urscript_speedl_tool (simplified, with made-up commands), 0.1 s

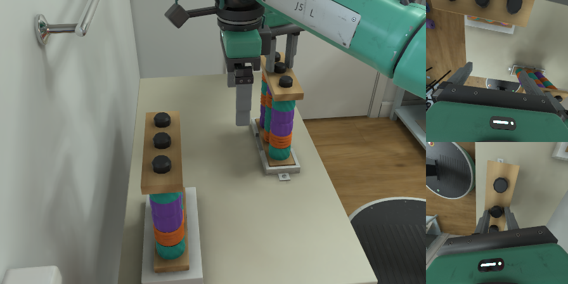R 134 398 814, 0 100 0, -92 0 -39, 35. L 34 345 587, 0 100 -1, -8 1 100, 110. Base. Camera 616, -1 59 80, 100 2 0

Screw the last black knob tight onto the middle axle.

right: speedl(in_tool([0.000, 0.000, 0.004, -0.01, 0.01, -2.04]), a=5)
right: rq_move(174)
left: speedl(in_tool([0.000, 0.000, 0.000, 0.00, 0.00, 0.00]), a=5)
left: rq_move(0)
set_base([0.000, 0.000, 0.00])
